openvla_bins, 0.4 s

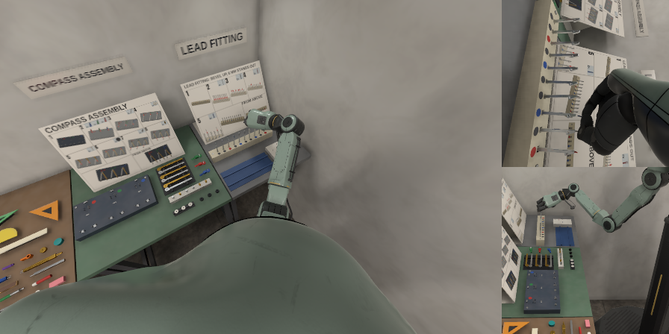R 20 -222 888, -5 -29 96, -98 -18 -11, 0, tips 22 49 128, 25 62 130, 8 53 80, -14 50 72. Base. Head 14 56. Camera 1531, 0 -56 -83

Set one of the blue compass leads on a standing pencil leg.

128 130 130 128 128 128 1 128 128 128 128 128 128 128 128 129 128 128 128 128 128 128 128 128
